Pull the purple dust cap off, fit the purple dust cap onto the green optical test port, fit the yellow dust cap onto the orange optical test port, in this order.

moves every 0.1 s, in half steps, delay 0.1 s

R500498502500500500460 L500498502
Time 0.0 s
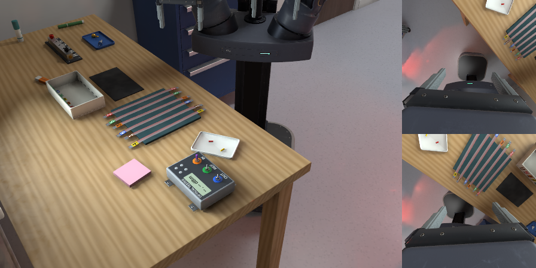C539 R481632546500600500402500521110e467548618 L551623539500600500402500520110e610545588

R503502491498500500460
R504508473496502503460
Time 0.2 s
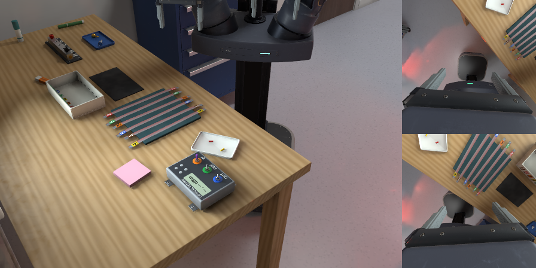C539 R481632545500600500402500521105e467548618 L551623539500600500402500520110e610545588

R507518440490504503460 L502500502
R512528405485506506460
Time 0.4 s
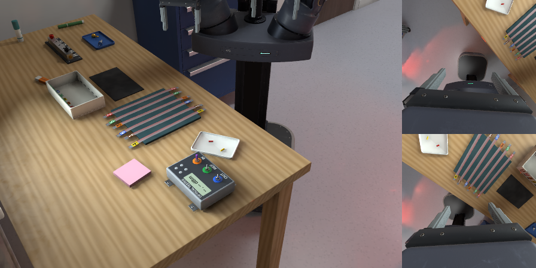C539 R481633542499600499402499521083e467549616 L551623539500600500402500520110e610545588

R514536379481508507460
R517540366479508509460
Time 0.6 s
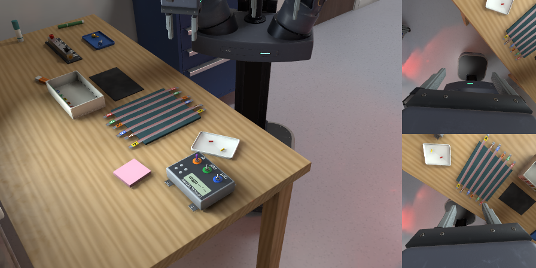C539 R483638527496600491403498524047e467552604 L552623539500600500402500520110e610545588

R516540362477510507471
R518540362475508508500
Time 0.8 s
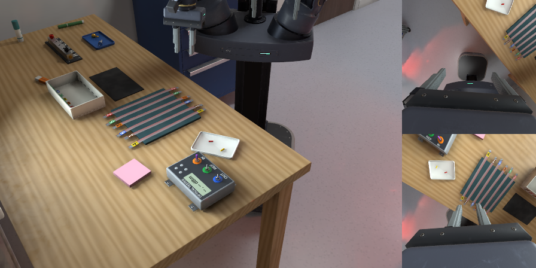C539 R485642513493599485404497528019e469555593 L552623539500600500402500520110e610545588

R516542360475508508500
R516546362477508507500
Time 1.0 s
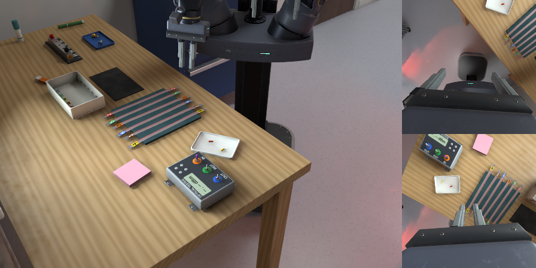C539 R486647499490597477405497531018e472560583 L552623539500600500402500520110e610545588

R514548364477510507500
R515550366475508508500
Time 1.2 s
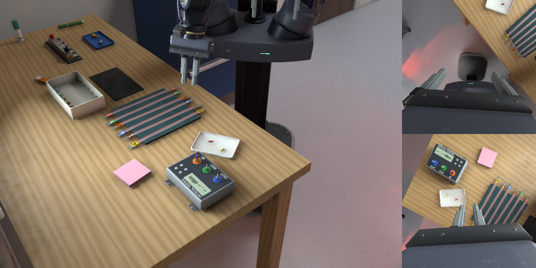C539 R488652485487595471406497534018e477567573 L552623539500600500402500520110e610545588

R515556368475508506500
R514560379477506506500
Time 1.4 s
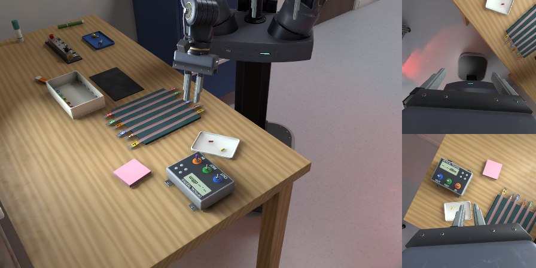C539 R489658471484592463407498537018e482575564 L552623539500600500402500520110e610545588

R512560401481506505500
R507558426486504504500
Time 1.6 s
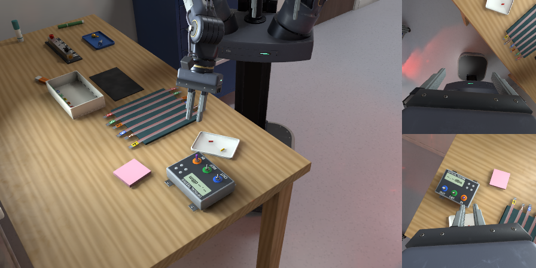C539 R490663462482589459408499538018e484579560 L552623539500600500402500520110e610545588

R503548455490502501500
R501536478e503538481
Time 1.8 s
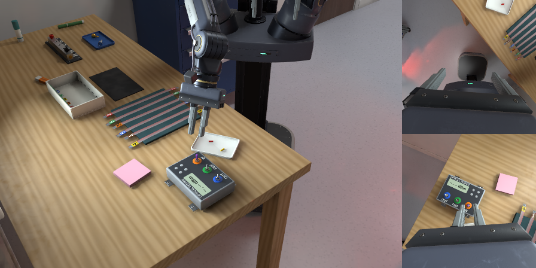C539 R491670455480587456408499540018e489590553 L552623539500600500402500520110e610545588

R499518494496500501500e497520490
R500506500
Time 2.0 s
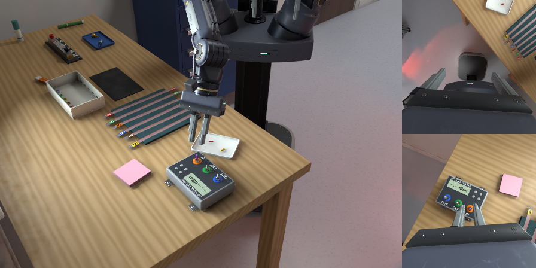C539 R491672454480587455408500540018e488592552 L552623539500600500402500520110e610545588

hold
hold
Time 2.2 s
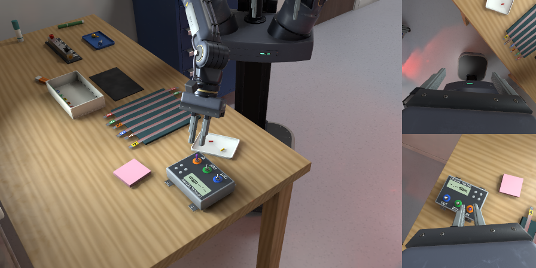C539 R491672454480587454408500540018e488592552 L552623539500600500402500520110e610545588

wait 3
R499498504
hold
hold
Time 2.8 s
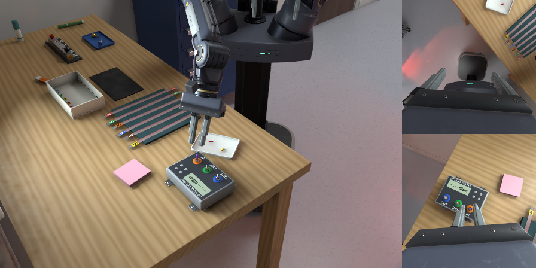C539 R491672454480587454408500540018e488592552 L552623539500600500402500520110e610545588

hold
R498512500498506500500
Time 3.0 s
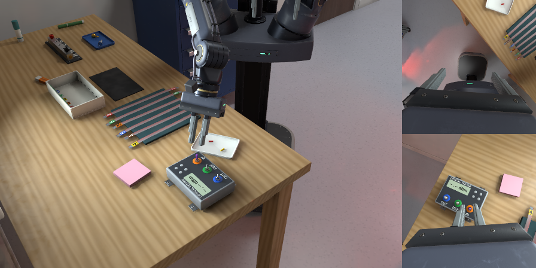C539 R491672454480587454408500540018e488592552 L552623539500600500402500520110e610545588

R498530498494510503500
R497544496494510503500
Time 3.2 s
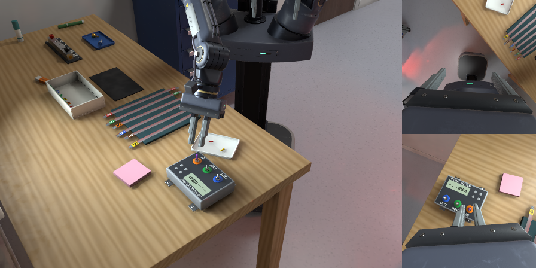C539 R491674454479586454409500542018e489592552 L552623539500600500402500520110e610545588

R497544496494508503500
R498538500
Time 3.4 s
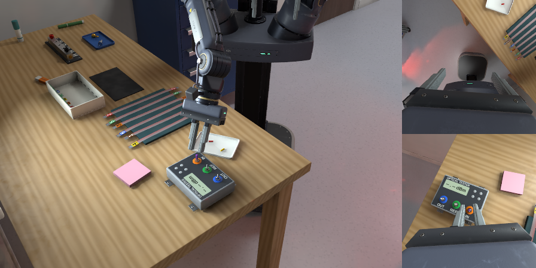C539 R490680453476585453411500546018e491596550 L552623539500600500402500520110e610545588

R500526502498502500500
R500512502
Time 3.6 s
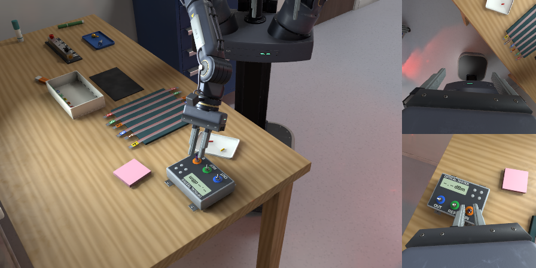C539 R491683453475584453411500547018e492598549 L552623539500600500402500520110e610545588

hold
hold
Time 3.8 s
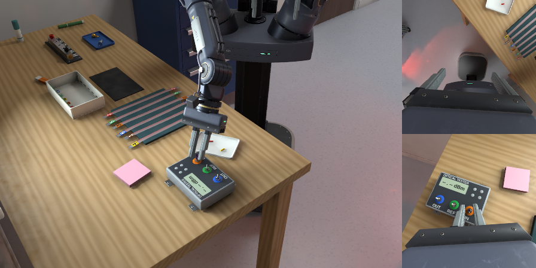C539 R491684453475584453412500547018e492598549 L552623539500600500402500520110e610545588

R500498502500500500482
hold
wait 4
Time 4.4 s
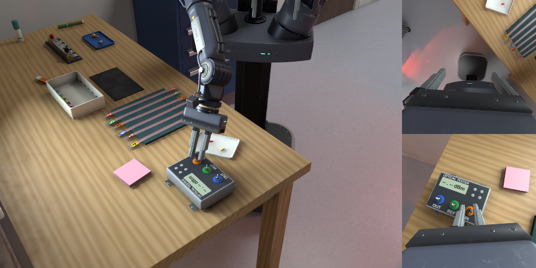C539 R491684453475584453412500547015e492598549 L552623539500600500402500520110e610545588

hold
hold
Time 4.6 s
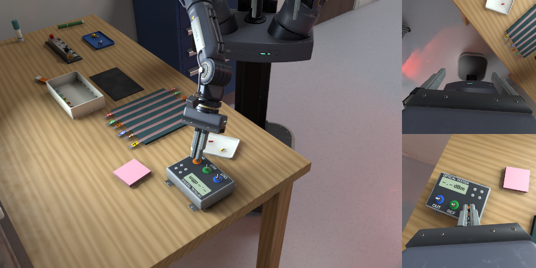C539 R490684453475584453412500547004e492598549 L552623539500600500402500520110e610545588

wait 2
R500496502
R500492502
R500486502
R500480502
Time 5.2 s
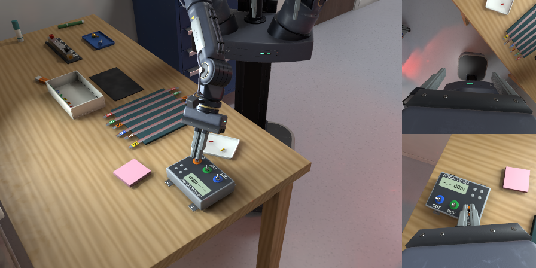C539 R490684453475585453412500547004e492598549 L552623539500600500402500520110e610545588

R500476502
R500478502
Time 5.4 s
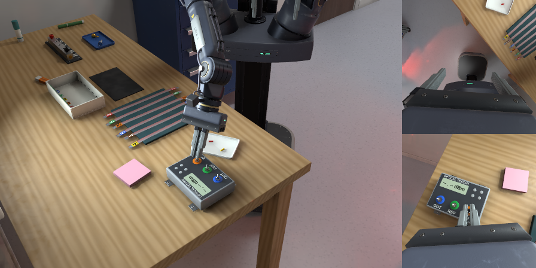C539 R491682453475584452412500547005e492597550 L552623539500600500402500520110e610545588

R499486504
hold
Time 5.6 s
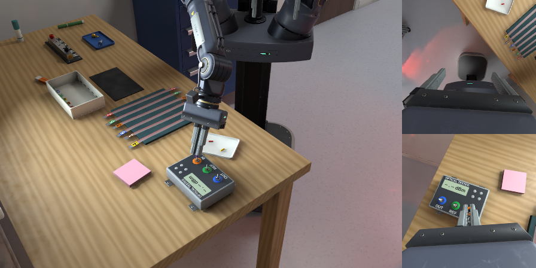C539 R491680453475584452412500547005e492596550 L552623539500600500402500520110e610545588

R500500502
hold
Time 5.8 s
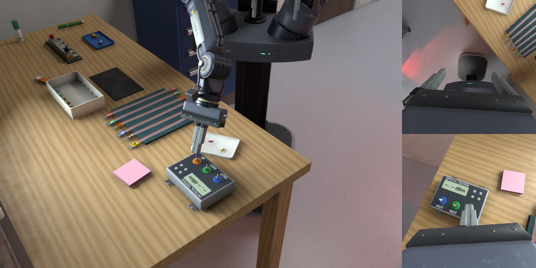C539 R490679453475584453412500547000e492596550 L552623539500600500402500520110e610545588

hold
hold
